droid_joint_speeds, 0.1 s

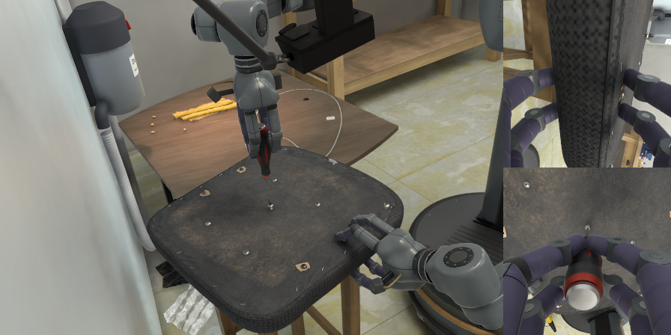R joints 77 54 -70 76 -100 97 -40, 679 -323 373, 0 0 -100, -50 -87 0, 0, tips 23 -10 175, 22 8 174, -22 7 174, -22 -10 174. L joints 39 15 -51 49 -69 67 -101, 647 -111 167, -11 -90 -42, -5 -42 91, 63, tips 22 46 175, 22 -37 175, -22 -36 175, -22 45 175. Torso joints 526. Camera 1243 319 873, -53 -65 -54, -71 69 -14

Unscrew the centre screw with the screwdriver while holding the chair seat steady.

[0.02, 0.01, -0.04, 0.03, 0.02, -0.01, -1.89, 1.00, 0.000, 0.000, 0.000, 0.000, 0.000, 0.000, 0.000, 0.000, 0.000, 0.000, 0.000, 0.000, 0.00, 0.00, 0.00, 0.00, 0.00, 0.00, 0.00, 0.68, 0.000, 0.000, 0.000, 0.000, 0.000, 0.000, 0.000, 0.000, 0.000, 0.000, 0.000, 0.000, 0.000]
